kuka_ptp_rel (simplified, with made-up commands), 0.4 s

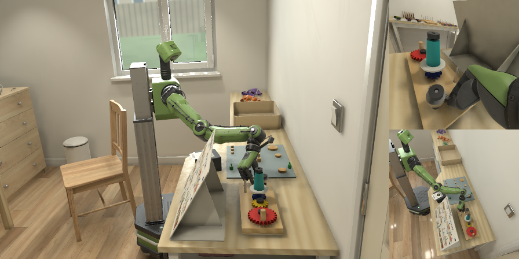R joints 39 60 44 -95 116, 358 -782 46, 18 -34 -92, -89 -46 0, 0, tips 16 34 125, 17 51 125, 6 44 67, -10 42 59. Torso joints 546. Base. Camera -3 -2004 737, 10 94 -32, 99 -12 -6

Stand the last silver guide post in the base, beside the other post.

PTP_REL {A1 -0.76, A2 -0.22, A3 1.70, A4 -3.55, A5 3.21}
